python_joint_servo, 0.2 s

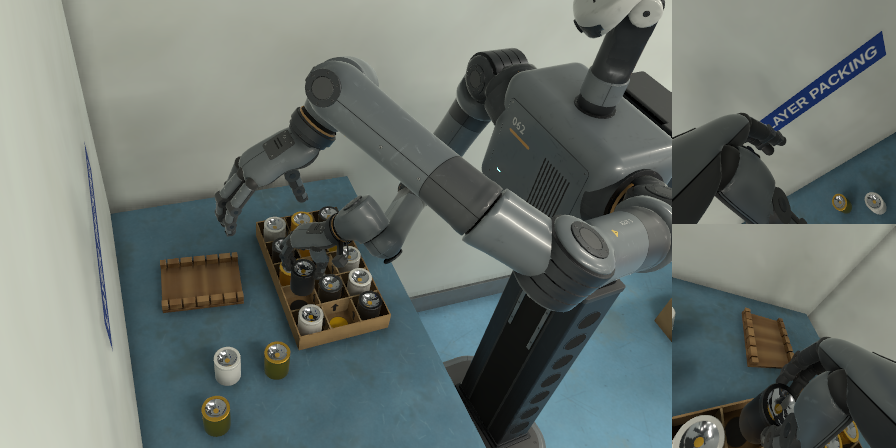R joints 3 18 -37 114 -22 -102 83, 471 -182 148, 1 0 -100, 67 -75 1, 45, tips 17 16 124, 26 77 125, 6 77 125, -13 42 57. L joints 101 42 -64 74 -107 87 -127, 620 -20 534, 0 0 -100, -100 0 0, 96, tips 17 13 122, 29 -106 123, 6 -107 125, -18 -107 121. Torso joints 786. Base. Camera 841 611 1186, -34 -61 -71, -91 39 9
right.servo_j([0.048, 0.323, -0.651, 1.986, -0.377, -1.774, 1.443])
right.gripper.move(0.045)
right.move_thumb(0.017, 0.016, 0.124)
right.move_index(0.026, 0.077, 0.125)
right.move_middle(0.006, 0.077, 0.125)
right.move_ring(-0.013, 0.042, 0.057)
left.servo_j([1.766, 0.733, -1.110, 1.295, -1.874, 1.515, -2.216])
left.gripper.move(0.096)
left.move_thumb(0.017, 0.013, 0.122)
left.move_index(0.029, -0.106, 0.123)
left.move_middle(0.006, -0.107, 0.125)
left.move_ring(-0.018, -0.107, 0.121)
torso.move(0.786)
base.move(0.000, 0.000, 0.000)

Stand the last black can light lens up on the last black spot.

right.servo_j([0.041, 0.324, -0.653, 1.971, -0.378, -1.754, 1.452])
right.gripper.move(0.031)
right.move_thumb(0.018, 0.035, 0.120)
right.move_index(0.025, 0.067, 0.124)
right.move_middle(0.006, 0.068, 0.122)
left.servo_j([1.766, 0.733, -1.110, 1.296, -1.874, 1.515, -2.216])
